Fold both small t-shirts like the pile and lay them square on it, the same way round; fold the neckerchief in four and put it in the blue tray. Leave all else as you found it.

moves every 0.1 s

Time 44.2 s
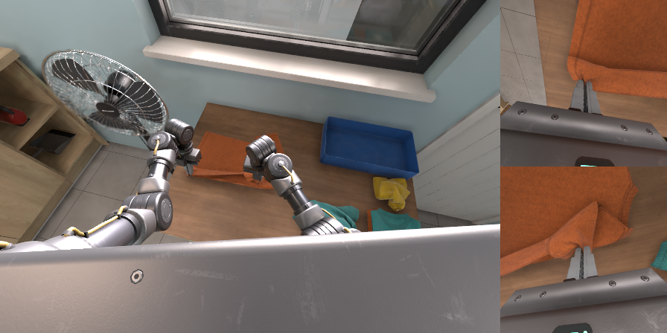C561 R510684338501600504597500476003e551637270 L437690347495597477597500476003e437628285

R496485486503500499500 L498493494505500498500
R496485485503500499500 L499493495505500498500
R496485483503500499500 L499493494505500499500
R495485482504500499500e505503488 L499493494505500499500e508505489
R495485482504500499500e506503489 L498493495505500499500e509504491
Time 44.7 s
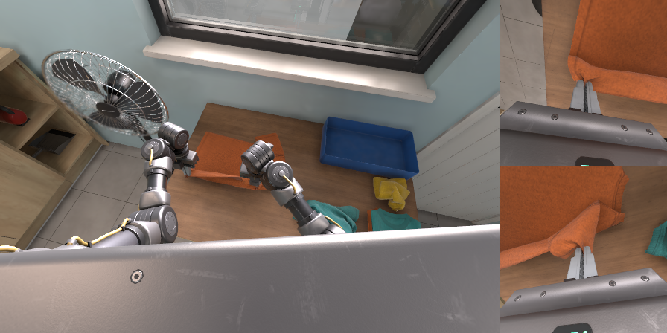C561 R508676329502599510597500476003e554638265 L437687344497599486597500476003e440632278

R496487485504500499500 L498494496505500499500e508503492
R497492490 L499496497
R499498499 L501499501
R503504509498500501500 L502503505497500500500
R505508517497500501500 L502505508495500501500
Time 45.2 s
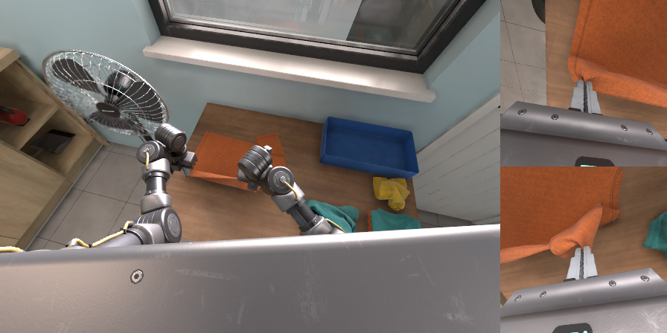C561 R507673327503599513597500476003e555639264 L436685344498599489597499476003e442632277

R505511520496500501500 L503506510494500502500
R505512520496500501500 L503507509494500502500
R505513518497500501500 L502506508494500501500
R505513515497500501500 L501506505494499501500
R505513513497500501500 L501505504494500501500
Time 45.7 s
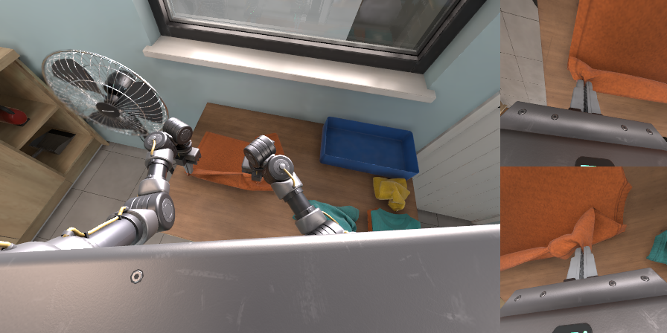C561 R510680336501600506597500476003e551637269 L438689347495598478597499477003e437627286

R504512511498500501500 L500505503495500501500
R503511509498500500500 L500504503496500501500
R502509506498500500500 L500503502497500501500
R501506504 L501502501498500501500
R501503502
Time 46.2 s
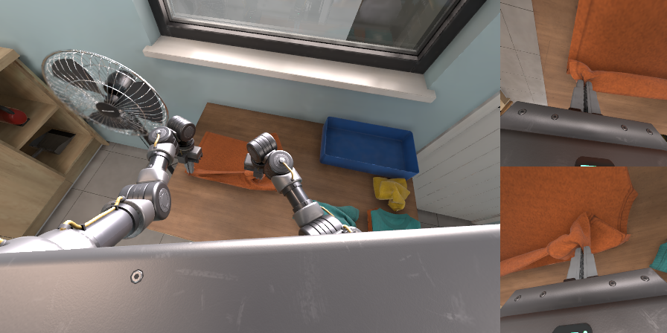C561 R511685340500600502597500476003e550636272 L438691349494596472597499477003e435623292

L500500500
R501500500
hold
hold
R500498498 L500499499
R499496495501500500500 L500499498501500500500
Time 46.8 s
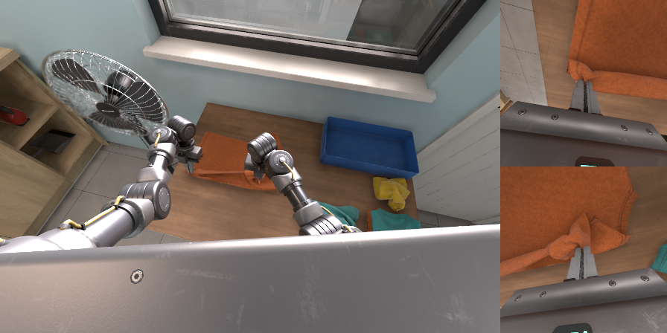C561 R511685340500600502597500476003e550636272 L438691349494596472597500477003e435623292

R498493490502500500500 L500498496503500499500
R497491486503500499500 L499496494505500499500
R495488481503500499500 L498496492507500498500
R494488476504500499500 L497496490509500498500
R493489474505500499500 L496496488510500498500
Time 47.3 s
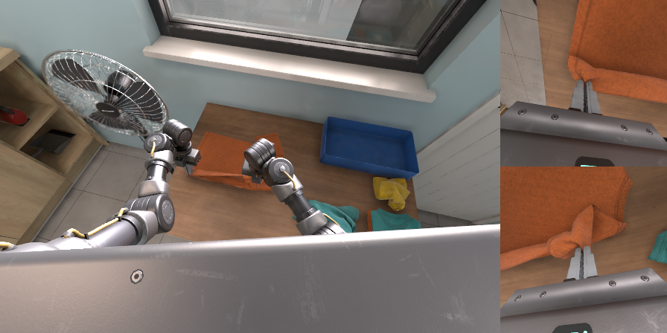C561 R509680332501600507597501476003e553638266 L437689346496598481597499477003e438629283

R493492472505500498500 L496497487510500498500
R493495472504500498500 L497499487509500498500
R492499472504500499500 L496501487507500498500
R492503472503500500500 L496502487506500499500
R492506471503500500500 L495503486506500499500
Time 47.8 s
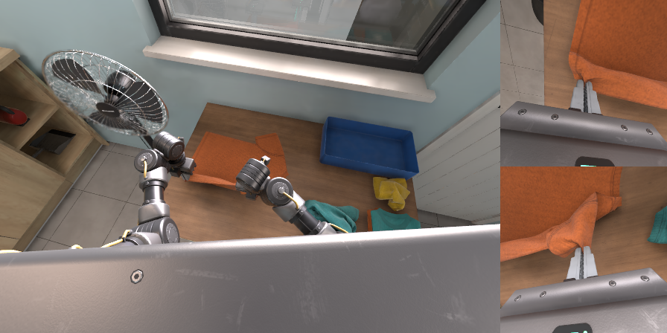C561 R505678318504599516597500477003e561640261 L435689339499600496597500477003e441635269

R492508470502500499500 L496505485506500499500
R492509471502500499500 L496506485506500498500
R492510472502500500500 L496506486505500498500
R492511473 L496506487504500499500
R493514475499499500500 L496507488
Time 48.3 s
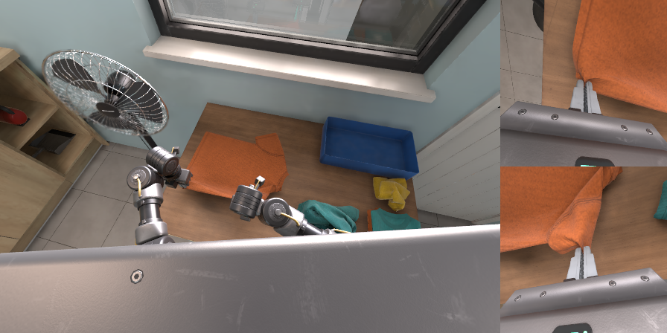C561 R501683304504598520597500476003e568640260 L433691332501600505597500477003e442639258

R493517476497500501500 L496508488501500500500
R493519477496500501500 L496508489
R493520477496500501500 L497508489
R493519478494500502500 L497507489498500500500
R494518478492500502500 L497507489497500501500
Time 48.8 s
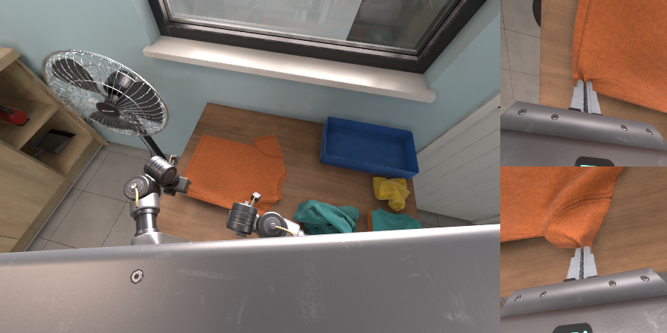C561 R498692292503599513597500477003e568641255 L432695326501600506597500476003e440640252

R496514481491500502500 L497506490496500501500
R497511484492500502500 L497505492496500501500
R497507489494500502500 L498503495497500500500
R499505493496500501500 L499502497498500501500
hold
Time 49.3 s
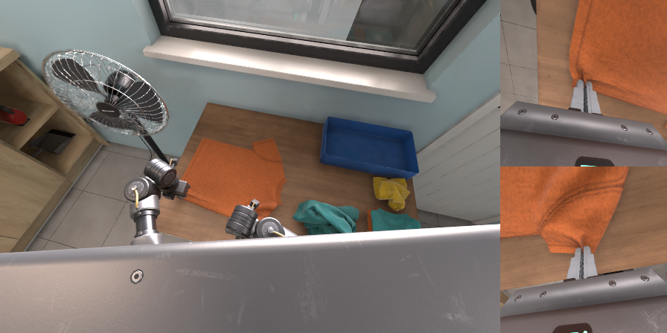C561 R496697285500600501597500477003e563642245 L431697323500600500597500476003e440640252

hold
R500500500
hold
hold
R500500499500500500515 L500500500500500500515
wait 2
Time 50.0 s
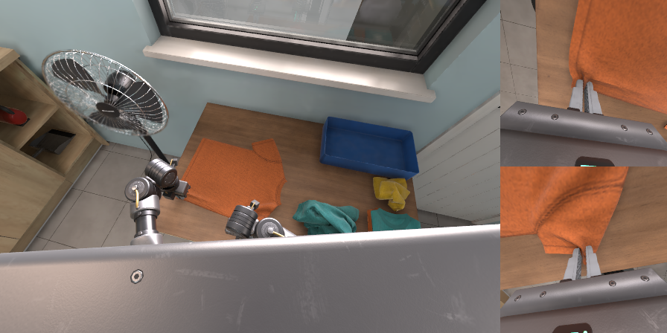C561 R496698285500600500597500477018e563642245 L430698322500600500597500476012e439640251

hold
hold
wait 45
R500500500500500500514 L500499500500500500514
R500499501
R500498501 L500498500
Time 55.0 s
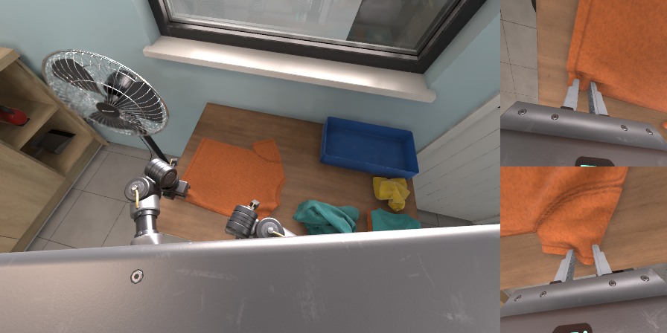C561 R496697285500600500597500477032e563642245 L430697323500600500597500476018e440640252

R500496500 L500496500
R500495499 L500495500
hold
hold
hold
hold
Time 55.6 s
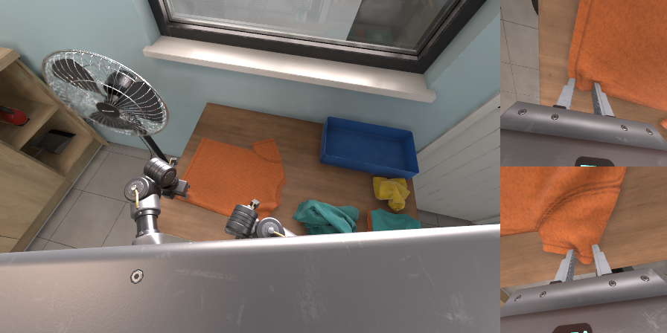C561 R496696285500600500597500477032e563642244 L430696323500600500597500476032e441640252

hold
hold
Le499501496
Le498501492
L500500500e497502490
Le496501490
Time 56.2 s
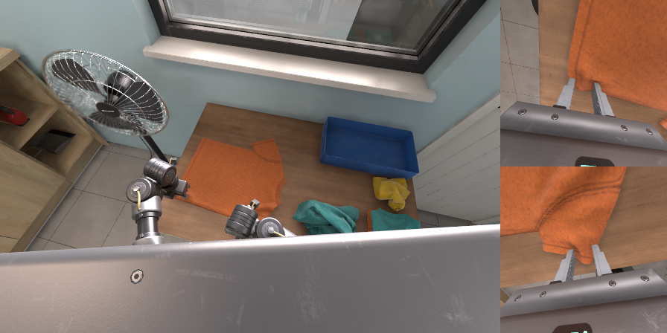C561 R496696285500600500597500477032e563642244 L430696323500600499597500476032e440641250

Le495501491
hold
Le495501493
hold
R500499500500502500500 L500499499500502500500
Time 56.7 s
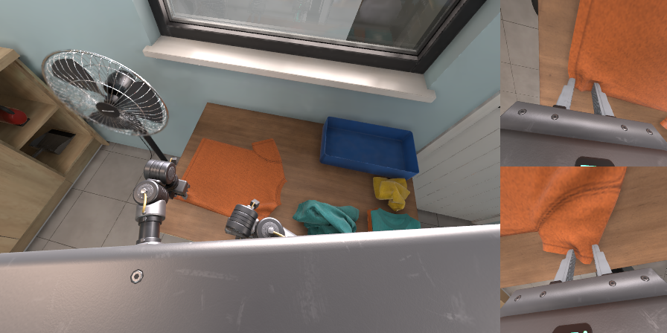C561 R496696285500600500597500477032e563642244 L430696323500600499597500476032e438641246

R500497500500504500500 L500496500500504500500
R500494499500507500500 L500494500500507500500
R500492499500510500500 L500492501500510500500
R500491498500513500500 L499491501500512500500
R499491499500515500500 L499491500500515500500
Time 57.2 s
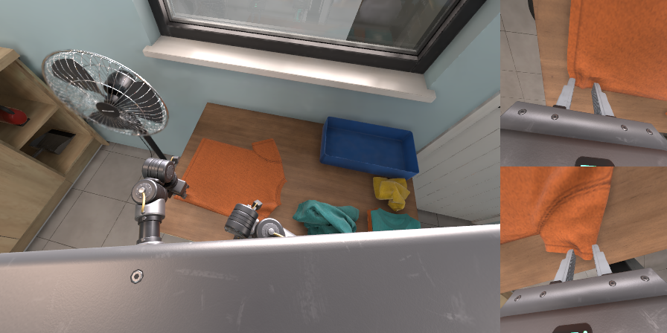C561 R496693284500600500593500463032e563642244 L430693323500600500593500463032e440641247

R499493499499517500500 L499494500500517499500
R499496499499518500500 L499496500500518499500
R500498498500518500500 L499498500500518500500
R500499499500518499500 L499498500500518501500
R500499499500519500500 L500499501500519500500
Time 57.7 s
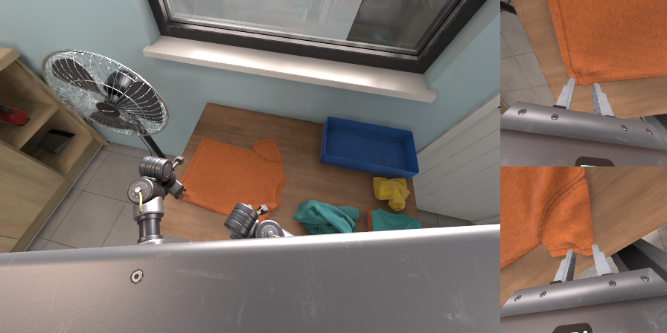C561 R496691284500600500577500437032e563642245 L430691323500600500577500437032e442641248

R500499499500519500500 L500499501500519500500
R500499499500519500500 L499499500500519500500
R500499499500518500500 L499499500500518500500
R500499499500518500500 L500499500500518500500
R500499499500518500500 L500499500500518500500
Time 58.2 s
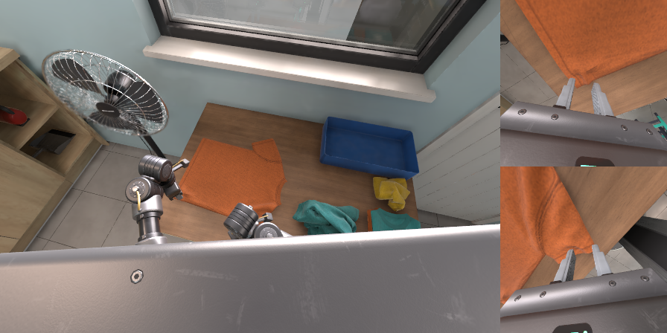C561 R496691283500600500553500415032e564642247 L429690323500600500553500415032e444641250

R500499499500519500500e500500501 L500499500500519500500e500500500
R500499499500519500500 L499499500500519500500
R500500499500518500500 L499500499500518500500
R500500499500518500500 L499500500500518500500
R500500499500518500500 L499500500500518500500
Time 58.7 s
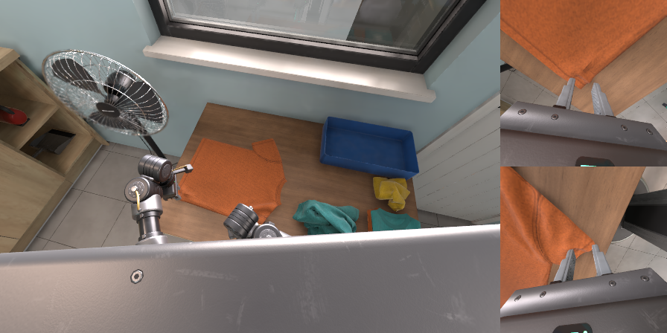C561 R496690283500600500522500403032e565642248 L429690323500600500522500403032e444640250

R500499500500519500500 L500499500500519500500
R499499500500519500500 L500499500500518500500
R499500500500518500497 L500500500500517500497
R500500500500516500500 L500500500500517500500
R500500500500514500500 L500500500500515500500
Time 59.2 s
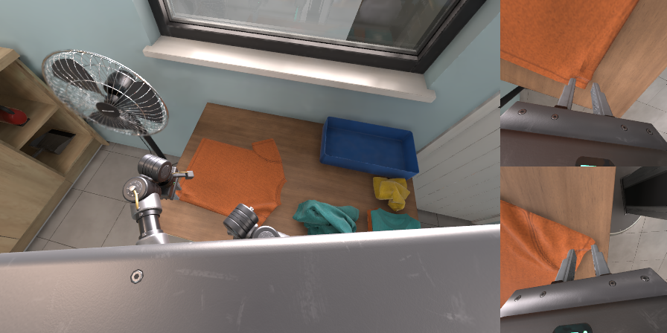C561 R496690283500600500491500400029e565642250 L429690323500600500491500400029e446640252

R500500499500512500500 L500499500500512500500
R500500500500509500500 L500500500500508500500
R500500500500505500500 L500500500500505500500
R500500500500503500500 L500500500500503500500
hold
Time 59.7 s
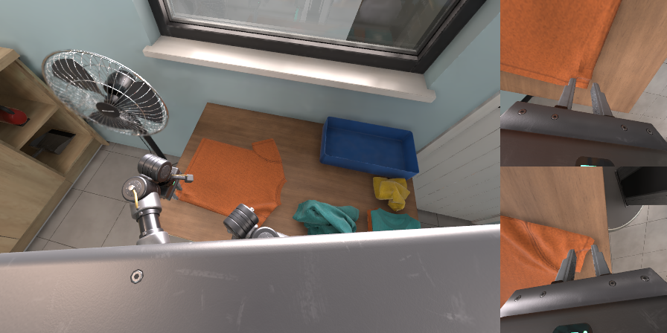C561 R496690283499600500477499403029e565642251 L429690323500600499477500403029e446640253

hold
R500502500 L499503500
R500505499 L498506500
R501508499 L497509501
R501510498501500499497 L498510501500500500497
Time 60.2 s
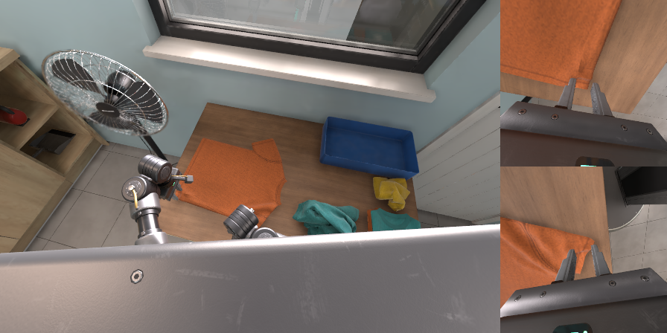C561 R496692283499600500476499403029e565642250 L428692323500600499477499403029e444640252

R501511498 L498511502501500500500
R501510499 L497511501
R501509499 L497509501
R500507499 L498507501
L500504501500500500497
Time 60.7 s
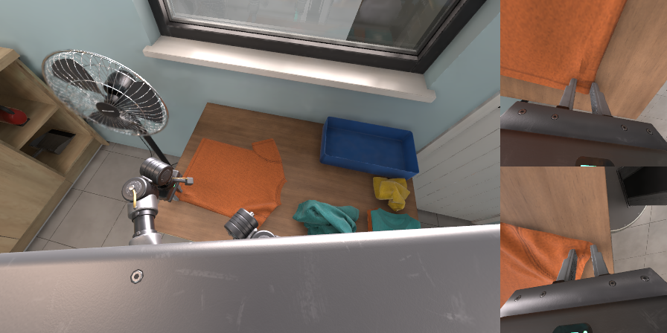C561 R496697282500600500476501403026e565642249 L427697324500600500477500403026e439640252

L500502500500500500496
L500500500
L500500500500500500503
hold
hold
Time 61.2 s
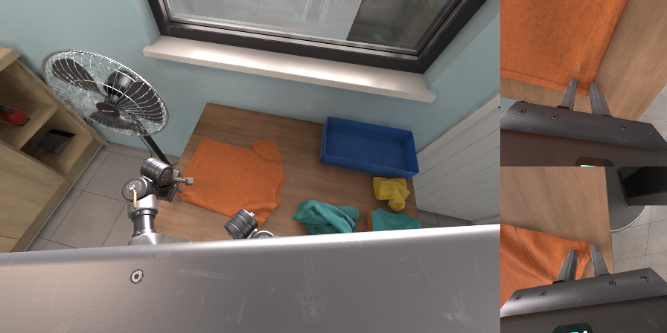C561 R496697282500600501476501403026e565642249 L427698324500600500477500403025e438640252

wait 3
R500501500
R500502500 L500501500
R500503500 L500502500
R500503500 L500503500
L500503499
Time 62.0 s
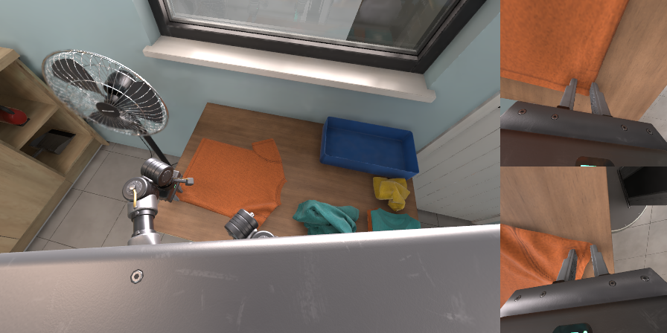C561 R496698282500600501477501403026e565642248 L427698324500600500477500403025e437640252

R501503500 L500503499
L500503500
hold
R500502500500500500495 L500503500500500500495
R501503501 L500503501
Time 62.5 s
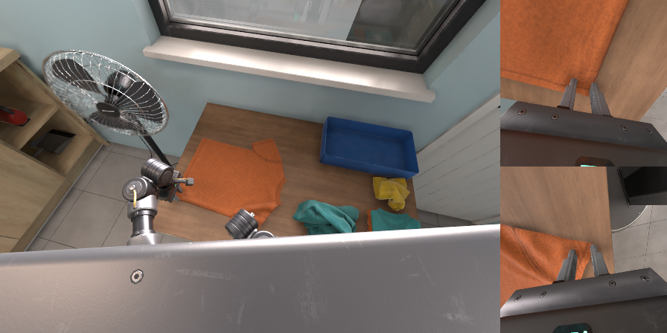C561 R496698282500600501477501403026e565642248 L427698324500600501477501403021e437640252

R501503502500500500490 L500503502500500500490
R501502502 L500502502
R501502502499500499496 L501502501499500500497
R501503503 L501503502
R501503503500500500497 L501503502499500500496
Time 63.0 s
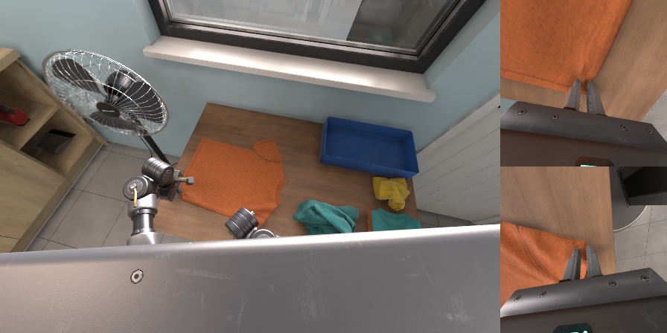C561 R496698283500600500477500403010e564642248 L427698325500600501477500403008e436640253

R502502503 L501502502
R502503503500500500497 L501502502500500500497
L501503503
R501503502500500499500
R501503502 L500503502
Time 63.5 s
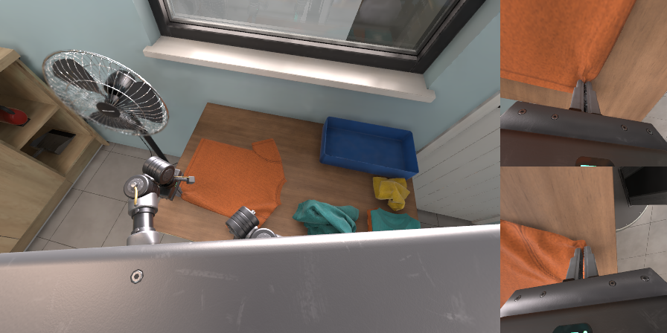C561 R496698284500600500477500403005e564642248 L427698326499600501477500403002e436640254

R502503503
L501503502
hold
L500502501
L500502501
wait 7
R501501501
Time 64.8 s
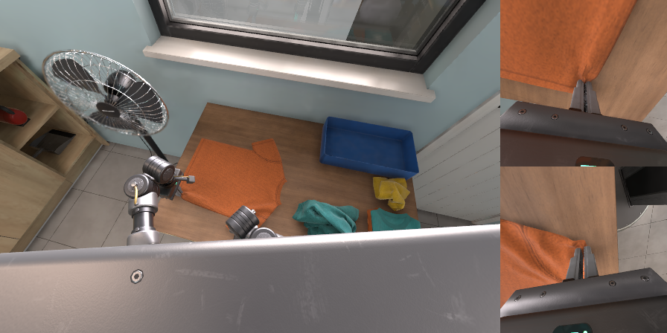C561 R496698285500600500477500403005e564642248 L427698326500600500477500403002e436640254

R501498501 L500501501
R501494502501500499495 L500499501
R501489503502500499500 L501497501
R501485504503500500500 L501495502
R502482505502500500500 L501494502499500500500
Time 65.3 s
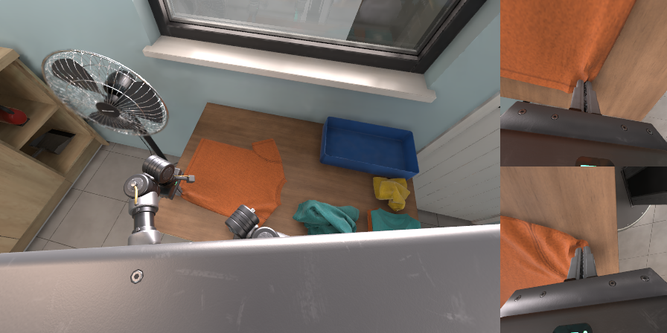C561 R497694285501600503477503403003e567641252 L428697326500600500477500403002e437640254

R503479509503500499500 L501493502
R504478512 L501492503498500500500
R505479516502500499500 L501492505
R506480520502500499500 L502493506498500500500
R506482522503500499500 L502493506497501501500
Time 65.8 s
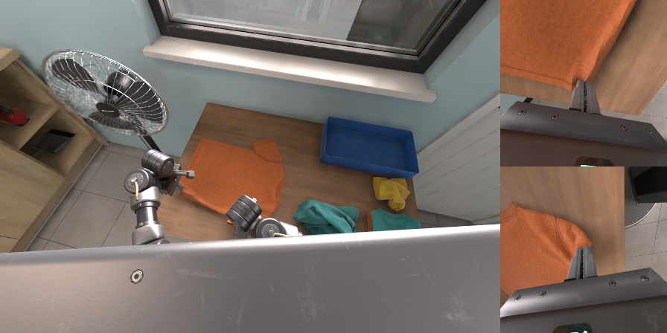C561 R499683292502600507477507403003e569640260 L428693328500600498477498403002e440639258

R506484523 L502494506496501501500
R507487524 L502495507496500501500
R508488526501500500500 L501495507497499501500
R508491526 L501496507497500501500
R508493526 L502496507496500501500
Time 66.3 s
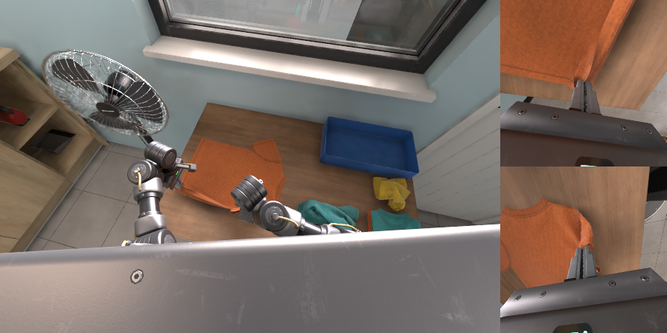C561 R503677305502600509477510403003e568639265 L429691332498600492477491403002e440637264

R507495527 L502497508496500501500
R508497528499500500500 L502498508496500501500
R508498528 L502499508495500501500
R508500527499500500500 L503499508495500501500
R508502527499500500500 L503500508496500501500
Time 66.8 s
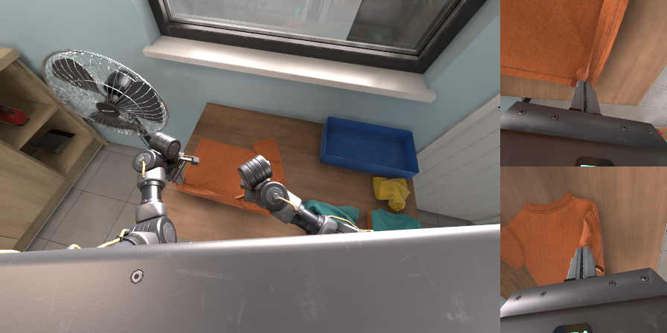C561 R507675319502600508477508403003e564638268 L430690336496599484477483404002e439635272

R508505527498500500500 L503500508496500501500
R508508527498500501500 L502501507495500501500
R507510526498500501500 L502501507495500501500
R508513524498500500500 L502503507495500501500
R507515523498500500500 L502504507495500502500
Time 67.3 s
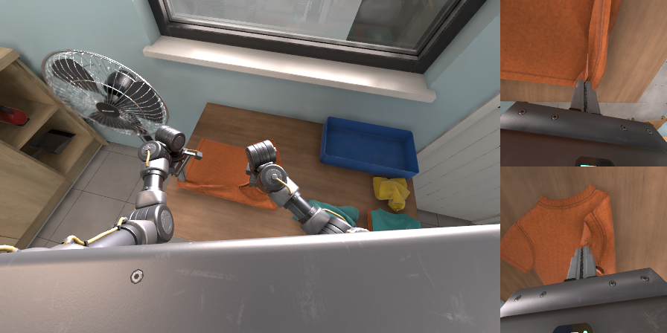C561 R510680332501600503477504403003e557637271 L432691340495597475477475406002e437631279

R506518521498500501500 L501505506495500502500
R505519516 L501505504496500501500
R503520511499500500500 L501505503497500500500
R503519508 L501506502497500501500
R502517506 L500505502
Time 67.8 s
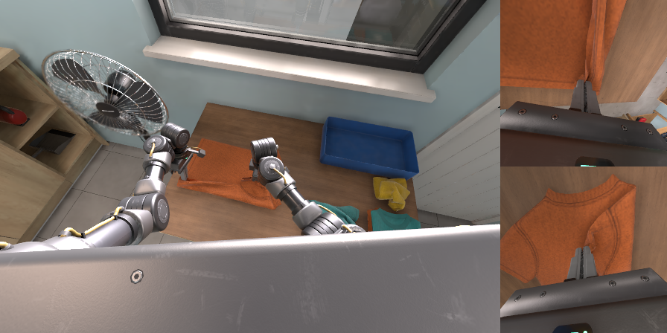C561 R513689340501600500477500403003e551636273 L432693342493595468478468408002e434627286

R501514504 L500504501498500500500
R501510502500500501500 L500503501499500500500
R500506501
R500503500
hold
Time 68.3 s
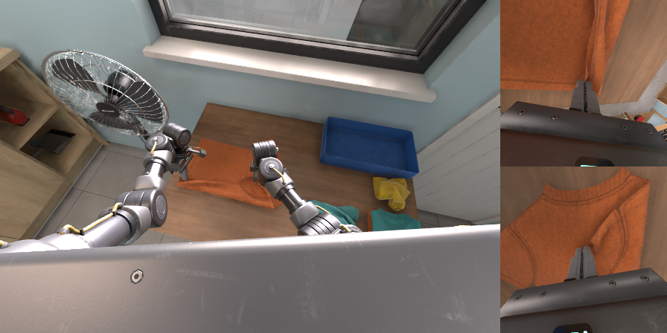C561 R513694341500600500476500403003e549635273 L432695342492594467478466409002e433626288

hold
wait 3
L501500500
L501500502
R500501500 L502500505
R500502500500500499500 L502500507
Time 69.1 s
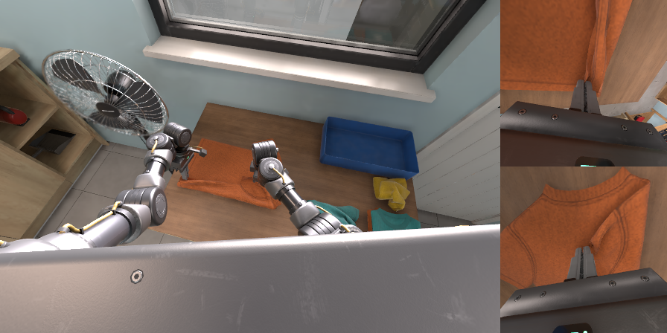C561 R513694341500600500476500403003e549635273 L432695344492594467478466409002e433625289

R500502500 L502500508
R500501500 L502500508
R500501500 L502501506
L501500504
L500500502500500500500
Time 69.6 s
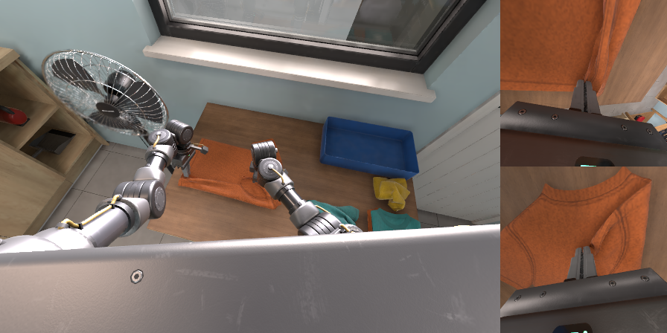C561 R513695341501600500476500403003e549635273 L433695347492594467478466409002e432622293

L500500500
hold
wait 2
R500500500499500500512 L500500500500500500512
hold
hold
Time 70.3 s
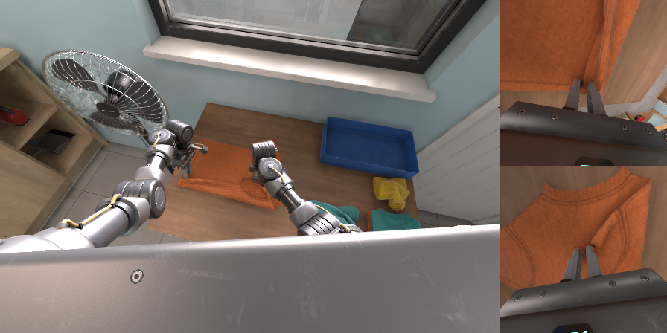C561 R513695341501600499476500403015e549635274 L433695347492594467478466409014e432622293

hold
R500500500500500500508 L500499500500500500508
hold
R501500501 L501500501
R501500503 L501500503
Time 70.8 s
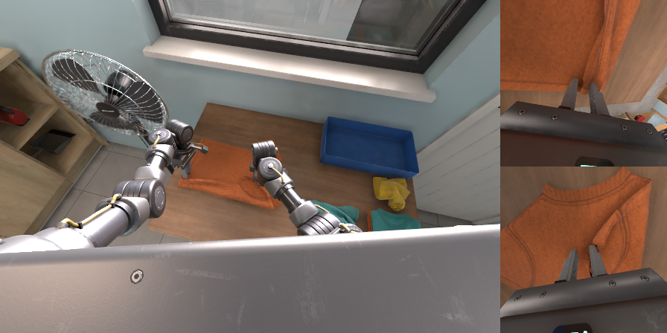C561 R513695341501600499476499403022e549635274 L433695347492594467478466409022e432622293

R501500503 L501500503
hold
hold
hold
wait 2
R501500503501500500500 L501500503501500500500
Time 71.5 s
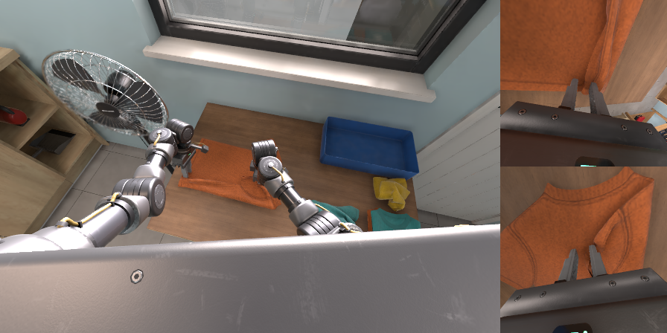C561 R513695342501600499476500403023e549635274 L434695348492594467478466409022e432621294

R501499506502500500503 L501499507502500499503
R503498512502500500500 L502498513504500499500
R504496516503500500500 L504497517506500499500
R504495518503499500500 L505496519507500499500
R504494518503499500500 L504495519507500498500
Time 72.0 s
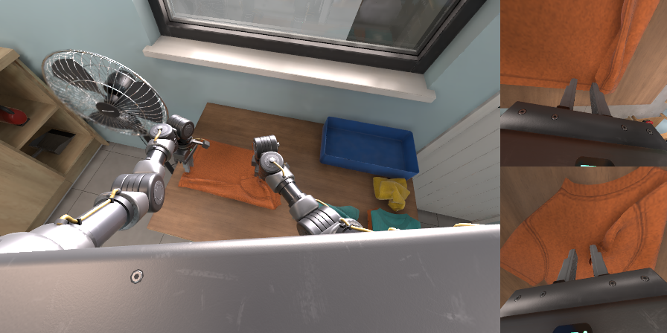C561 R515694349501600504477504403026e549634277 L435694355494597475477474406025e432619296

R504492518502500500500 L504493518508500498500
R504491517502500499500 L504492517508500498500
R505489517502500499500 L505490515507500498500
R505487517502500499500 L505489515507500498500
R504485517502500500500 L505487514507500498500
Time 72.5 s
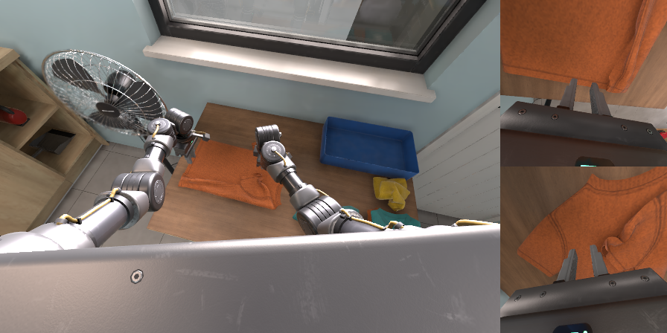C561 R517688358502600507477507403026e549631283 L437689363497599488477487404025e432619297

R504485515502500500500 L504487512507500498500
R503488510 L503489509506500499500
R502492507 L502493505504500499500
R500496503 L501496502
hold
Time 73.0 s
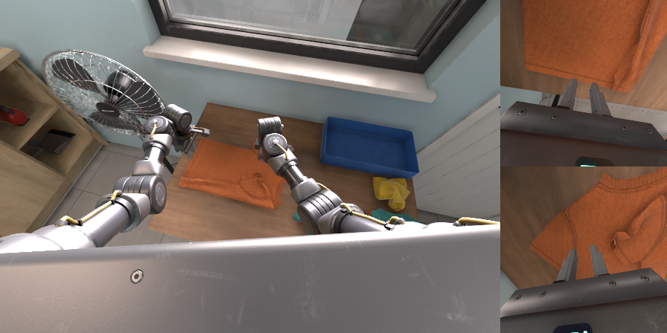C561 R518684362502600508477509403026e549629287 L438685367499600495476495403025e433620295

hold
hold
B504500497
B517500490
B532499481
B542499474
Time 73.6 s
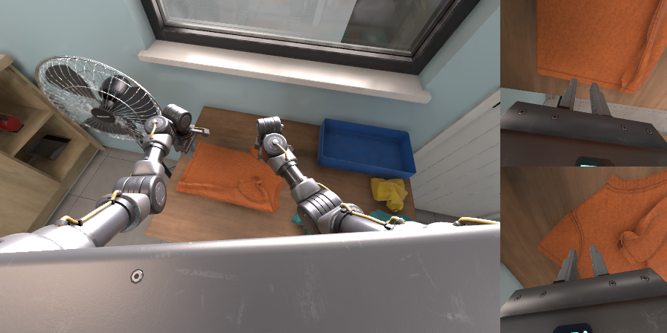C561 R518683363502600509477510403026e549629290 L438684368499600496476496403025e433620298

R502504505 L502504506 B542499475
R502501502500500500500 B534499480
R500498497 L500498496 B518500489
L499496493
hold
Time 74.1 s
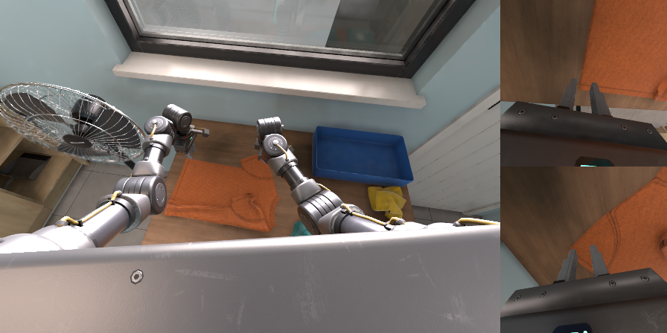C562 R518685359502600508477508403026e549630282 L438686364499600494476493403025e433621290

hold
hold
hold
hold
hold
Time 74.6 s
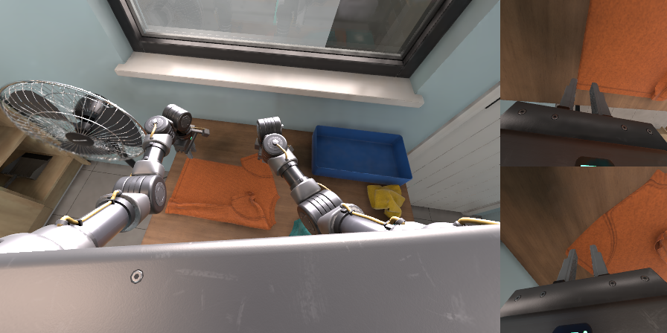C562 R518684361502600509477509403026e549629285 L438686366499600494476494403025e433620294

hold
hold
hold
R499503505499500500500 L499503503
R497504509499499500500 L496503503499499500500
